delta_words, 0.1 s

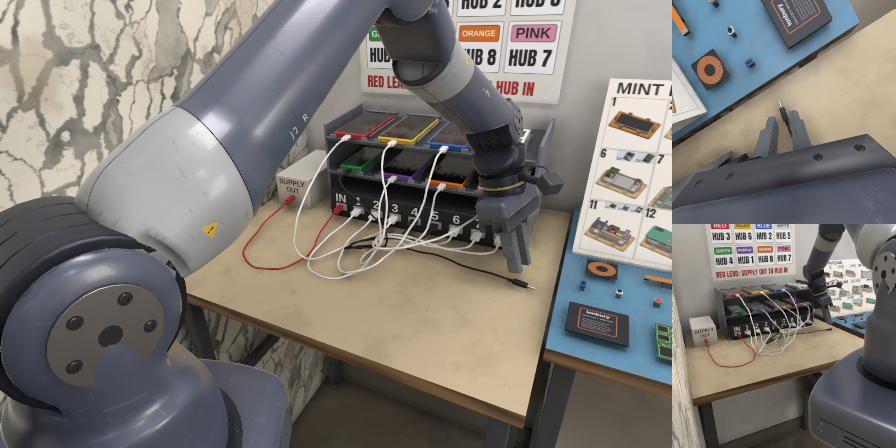R 268 424 599, 22 95 -22, -69 -1 -72, 20. Base. Camera 471, -3 49 87, 100 7 0

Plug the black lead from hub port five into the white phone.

R right 1 down 3 near 1 tipaway 0 B500500500
